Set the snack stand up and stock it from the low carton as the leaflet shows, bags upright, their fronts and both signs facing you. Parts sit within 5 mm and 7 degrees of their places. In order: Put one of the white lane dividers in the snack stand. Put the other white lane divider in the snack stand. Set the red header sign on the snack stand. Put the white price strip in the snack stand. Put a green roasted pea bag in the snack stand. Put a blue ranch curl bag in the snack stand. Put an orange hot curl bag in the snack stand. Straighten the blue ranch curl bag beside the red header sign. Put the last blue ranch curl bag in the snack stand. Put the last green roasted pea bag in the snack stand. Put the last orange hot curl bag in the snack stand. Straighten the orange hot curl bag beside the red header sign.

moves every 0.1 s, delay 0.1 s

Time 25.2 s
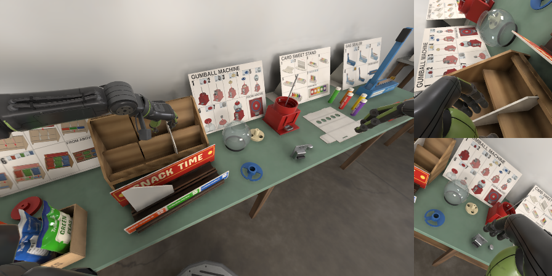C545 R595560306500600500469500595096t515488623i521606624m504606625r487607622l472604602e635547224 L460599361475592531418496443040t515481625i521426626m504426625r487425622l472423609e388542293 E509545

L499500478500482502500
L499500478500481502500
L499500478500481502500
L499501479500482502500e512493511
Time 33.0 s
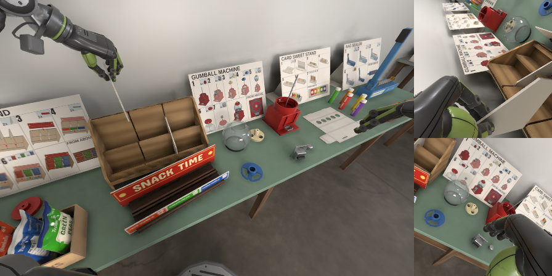C545 R595561306500600500469500595096t515488623i521606624m504606625r487607622l472604602e636547224 L427555370483593532408497461000t516463624i522449626m505449624r487452622l472451609e383533283 E509545

L496511507500505499500
L498505502501503500500
L499501499501501500500
L500499498
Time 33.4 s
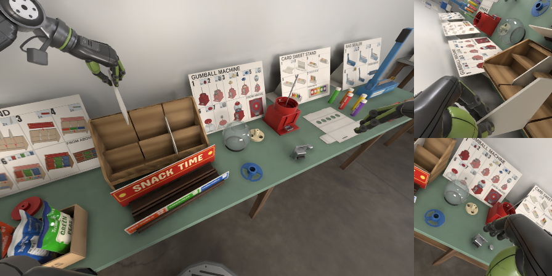C545 R595561306500600500469500595096t515488623i521606624m504606625r487607622l472604602e635547224 L426558372485593534406497465000t516463624i522449626m505449624r487452622l472451609e383535284 E509545

hold
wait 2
L501499499i497513495r502505498
hold
hold
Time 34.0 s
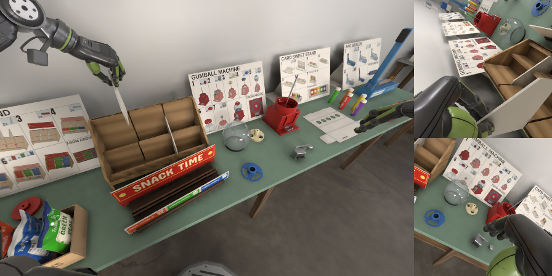C545 R595561306500600500469500595096t515488623i521606624m504606625r487607622l472604602e635547224 L426558372485593534406497465000t516463624i522449626m505449624r487453622l472451609e383535284 E509545

hold
L500498498499501500500i501512495r500502499
L501498498498503500500
L502499498498505500500
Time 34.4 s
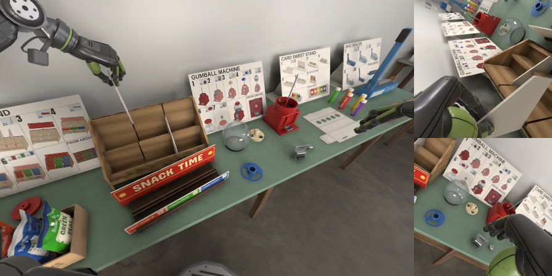C545 R595561306500600500469500595096t515488623i521606624m504606625r487607622l472604602e635547224 L426558372485593533406497466000t516463624i519449626m505449623r488454621l472451609e383535284 E509545

L502499497498505500500
L502501497498505500500
L502503497498504500500
L501506497
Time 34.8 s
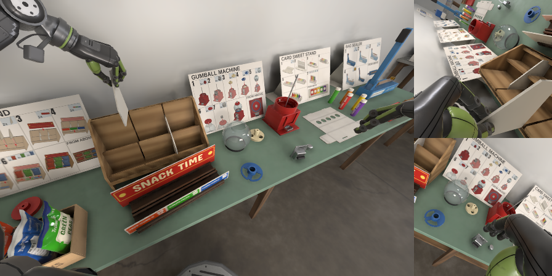C545 R595561306500600500469500595096t515488623i521606624m504606625r487607622l472604602e635547224 L427559371488594531404496473000t516464625i522450625m505449623r488453622l472451609e384535286 E509545

L500507497
L500508497
L500507497
L500505497
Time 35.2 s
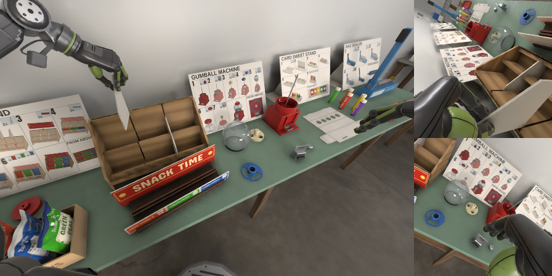C545 R595561306500600500469500595096t515488623i521606624m504606625r487607622l472604602e635547224 L428562371488594530403496474000t516464625i522450625m505449623r488453622l472451609e384536286 E509545

L500503498
hold
hold
hold
